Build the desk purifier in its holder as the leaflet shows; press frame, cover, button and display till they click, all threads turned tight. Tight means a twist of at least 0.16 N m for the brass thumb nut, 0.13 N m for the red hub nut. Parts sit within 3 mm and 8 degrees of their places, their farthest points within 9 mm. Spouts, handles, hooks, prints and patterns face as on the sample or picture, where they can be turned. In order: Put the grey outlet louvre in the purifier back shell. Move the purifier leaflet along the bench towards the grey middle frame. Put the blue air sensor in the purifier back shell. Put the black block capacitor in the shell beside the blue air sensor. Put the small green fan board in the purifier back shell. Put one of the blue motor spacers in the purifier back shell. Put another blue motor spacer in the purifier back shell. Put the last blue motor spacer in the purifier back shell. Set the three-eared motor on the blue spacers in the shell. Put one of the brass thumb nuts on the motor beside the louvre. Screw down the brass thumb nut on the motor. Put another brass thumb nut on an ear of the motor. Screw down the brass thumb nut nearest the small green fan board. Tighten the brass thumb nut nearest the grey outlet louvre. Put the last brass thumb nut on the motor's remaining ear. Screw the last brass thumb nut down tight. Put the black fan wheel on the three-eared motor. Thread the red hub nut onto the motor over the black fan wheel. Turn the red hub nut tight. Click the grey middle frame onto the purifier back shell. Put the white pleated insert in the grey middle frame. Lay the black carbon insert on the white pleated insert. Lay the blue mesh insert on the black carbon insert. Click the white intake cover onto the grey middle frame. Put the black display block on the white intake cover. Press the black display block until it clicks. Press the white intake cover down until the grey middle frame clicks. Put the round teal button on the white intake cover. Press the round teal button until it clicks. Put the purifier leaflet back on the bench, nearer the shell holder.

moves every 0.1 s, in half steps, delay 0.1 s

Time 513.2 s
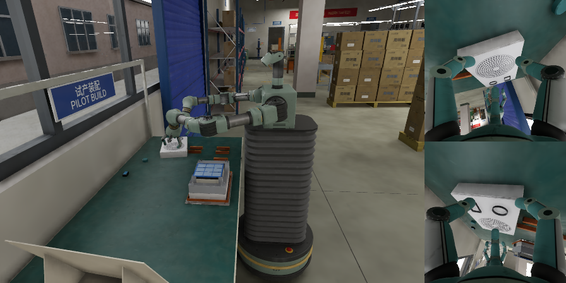C521 R436660715473586457585501448079t500452646i541524647m458524647e524605746 L431653646482586547407500464080t500548646i541476646m459476646e494602567

L497534504
L502522500
hold
hold
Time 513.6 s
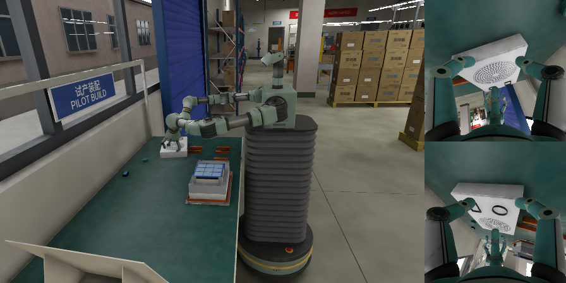C521 R437660715473586457585501448079t500452646i541524647m458524647e524605746 L430660647482586547407500464080t500548646i541476646m459476646e494606572

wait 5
L504496498
hold
hold
R520496514502512500500t500503500i498498500m503498500 L518490482496500500500
R538494534504524498500i496497499m504498499 L536482461494500499500
